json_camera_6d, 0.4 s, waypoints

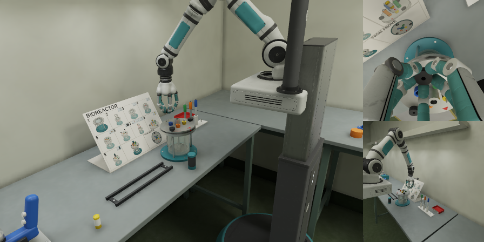R -71 -60 1353, 4 92 38, 82 19 -54, 21, tips 0 -18 147, 17 -5 146, 11 15 146, -12 16 147, -18 -5 147. Base. Camera 673, -4 -92 -38
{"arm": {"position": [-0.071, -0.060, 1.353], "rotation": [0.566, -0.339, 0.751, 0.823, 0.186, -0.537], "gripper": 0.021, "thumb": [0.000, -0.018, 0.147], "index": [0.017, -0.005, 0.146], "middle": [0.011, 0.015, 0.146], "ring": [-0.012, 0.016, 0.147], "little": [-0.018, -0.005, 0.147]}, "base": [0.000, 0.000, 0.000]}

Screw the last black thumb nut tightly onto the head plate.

{"arm": {"position": [-0.081, -0.048, 1.330], "rotation": [0.436, -0.362, 0.824, 0.899, 0.133, -0.417], "gripper": 0.007, "thumb": [0.000, -0.006, 0.141], "index": [0.003, -0.001, 0.138], "middle": [0.002, 0.004, 0.138], "ring": [-0.002, 0.002, 0.138], "little": [-0.001, -0.001, 0.138]}, "base": [0.000, 0.000, 0.000]}
